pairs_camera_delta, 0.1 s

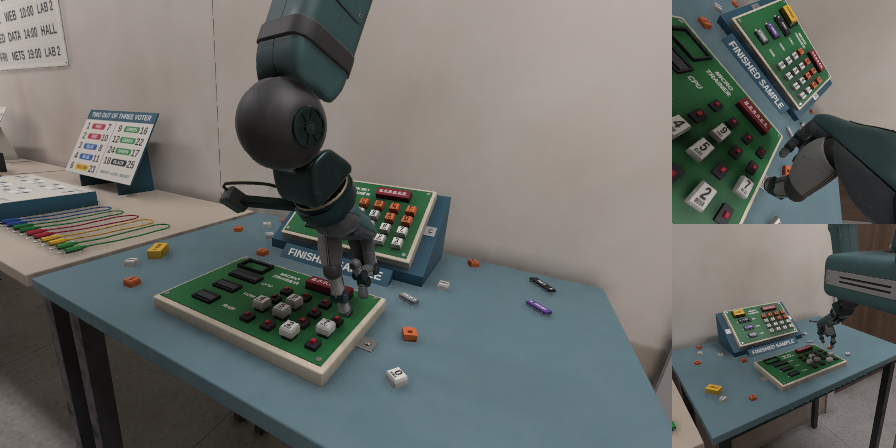R 23 93 422, 11 98 19, 52 -22 83, 21, tips 15 22 124, 15 72 126, 7 44 74. Base. Camera 272, 5 -96 -29

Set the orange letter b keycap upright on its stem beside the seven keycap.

position x=+6 y=+0 z=+1 rotation rx=-0.6 ry=-1.7 rz=-3.2 grip=-3 thumb thumb_x=+0 thumb_y=+2 thumb_z=+0 index index_x=+0 index_y=-2 index_z=+0 middle middle_x=+0 middle_y=+0 middle_z=-1 | base forward=+0 left=+0 turn_left=+0.0
